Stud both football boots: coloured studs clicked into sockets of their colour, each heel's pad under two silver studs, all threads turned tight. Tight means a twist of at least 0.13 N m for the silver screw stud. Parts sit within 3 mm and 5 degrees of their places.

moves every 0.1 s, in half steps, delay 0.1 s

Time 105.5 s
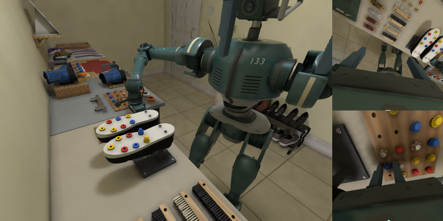C531 R462625423500600500446500584026e470546494 L533511308500600500426500568110e601480329

hold
hold
hold
hold
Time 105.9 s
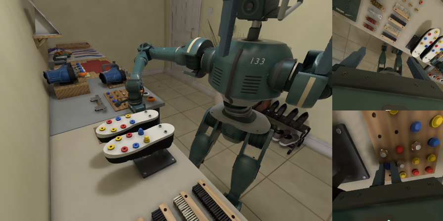C531 R462625423500600500446500584015e470546494 L533511308500600500426500568110e601480329

R500500500
R500486500
R500464500
R502438499
R502418496
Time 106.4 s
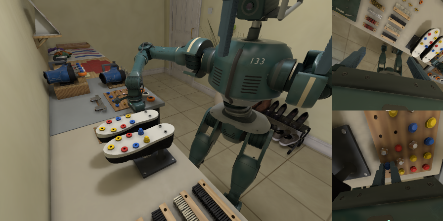C531 R462617423500600500446500584015e472545496 L533511308500600500426500568110e601480329

R501408492
R502404486
R505404476
R506406465
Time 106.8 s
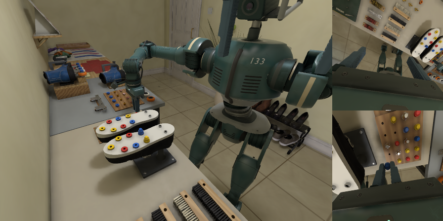C531 R463596420500600500446500584015e471543495 L533511308500600500426500568110e601480329

R507414452e466478448 Le500502500
R508422438e462468433
R510432427
R514448416
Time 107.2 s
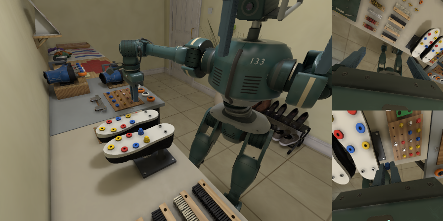C531 R465578407500600500446500584015e463537481 L533511308500600500426500568110e601481329

R514464409
R513478405
R516492402
R515502401
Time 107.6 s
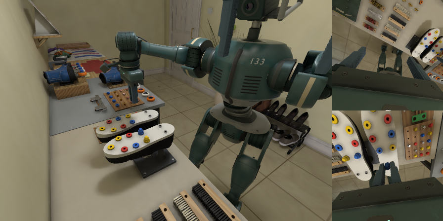C531 R469573386500600501447500585015e457532459 L533511308500600500426500568110e601481329

R514510402e498486404
R514518402e503492408
R514524406e508498411
R512530410
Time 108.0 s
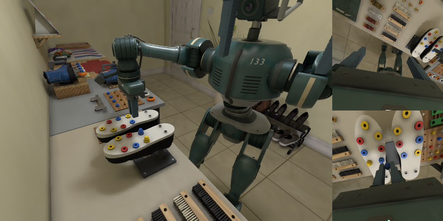C531 R472575367500600501447500585015e457531443 L533511308500600500426500568110e601481329

R510532424
R508530441
R505522461
R503516475
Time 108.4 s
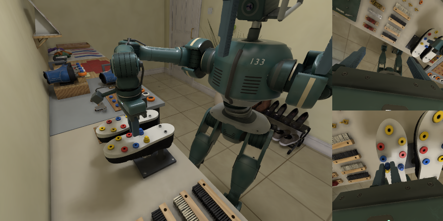C531 R474582351500600500446500584015e461533425 L533511308500600500426500568110e601481329

R502510489
hold
R498500501
hold
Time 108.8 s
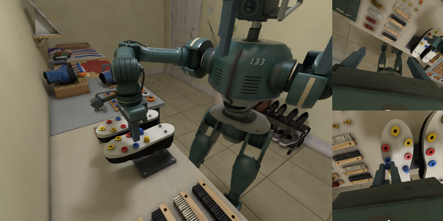C531 R475583349500600500446500584015e461533423 L533511308500600500426500568110e601481329

hold
R500514500
R500526500
R500528500
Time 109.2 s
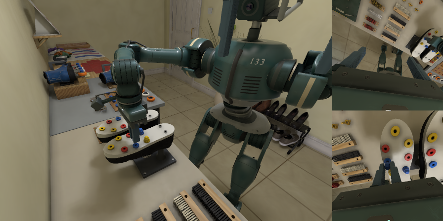C531 R475586349500600500446500584015e461534423 L533511308500600500426500568110e601481329

R500522500
R500524500
R500528500
R498530501
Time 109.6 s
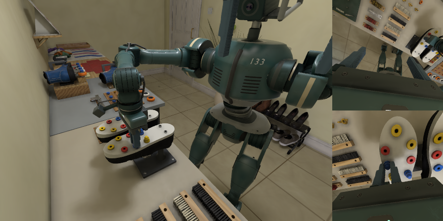C531 R475590349500600500446500584015e461536423 L533511308500600500426500568110e601481329

R498532501
R498524501
R498514501
R498506501
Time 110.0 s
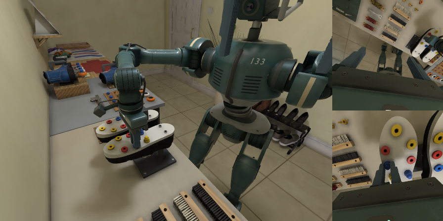C531 R475590349500600500446500584015e461536423 L533511308500600500426500568110e601481329

R498498501
R498496501
hold
hold
R498496501500500500511
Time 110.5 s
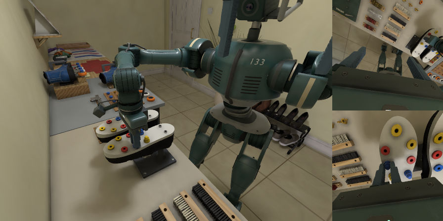C531 R475590349500600500446500584015e461536423 L533511308500600500426500568110e601481329

hold
hold
hold
R500488500
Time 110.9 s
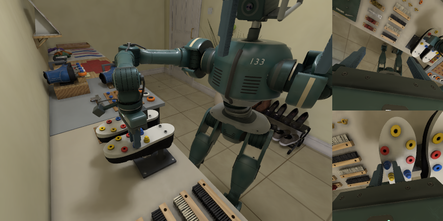C531 R474589349500600500446500584026e461536424 L533511308500600500426500568110e601481329

R501464502
R496452521
R484456552
R475466579
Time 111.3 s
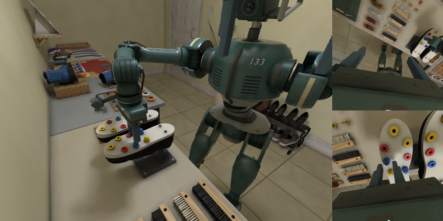C531 R474582353500600500446500584026e459533429 L533511308500600500426500568110e601481329

R470476590
R471482595
R473490593
R471496595e501502594
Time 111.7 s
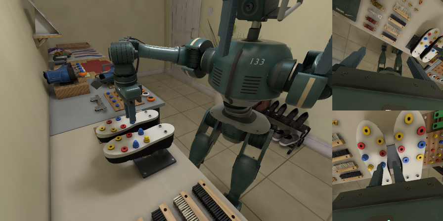C531 R467577373500600499446500584026e457533450 L533511308500600500426500568110e601481329

R471502595
R471508595
R471516595
R472526592
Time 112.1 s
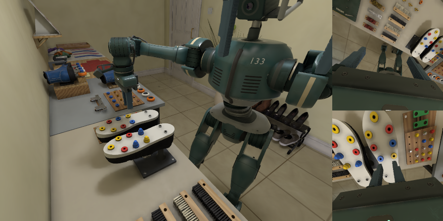C531 R461578394500600500446500584026e459536471 L533511308500600500426500568110e601481329

R472536589
R474548582
R477558575
R480568566
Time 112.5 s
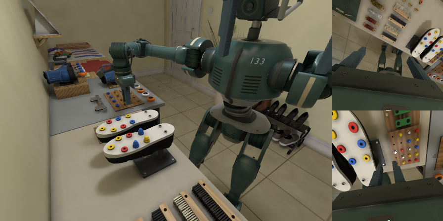C531 R454587413500600500446500584026e467541489 L533511308500600500426500568110e601481329

R483580553
R487586540
R492586529
R494578519
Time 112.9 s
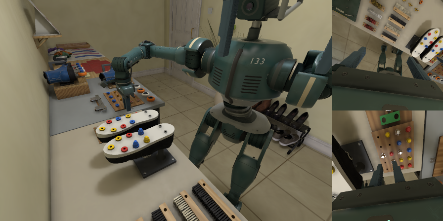C531 R451605424500600500446500584026e472544496 L533511308500600500426500568110e601481329

R496562508
R498544504
R498528501
R500516500
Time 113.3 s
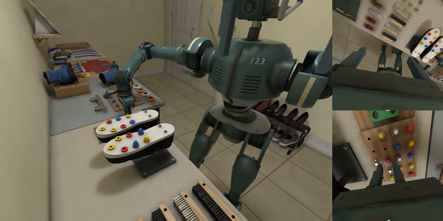C531 R450617426500600500446500584026e471545496 L533511308500600500426500568110e601481329

hold
hold
hold
R500514500498502501500
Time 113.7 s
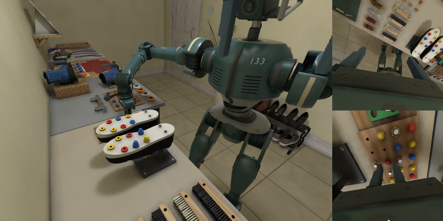C531 R450618426500600500446500584026e471545496 L533511308500600500426500568110e601481329

R500528500
R500530500
R500522500
R500512500
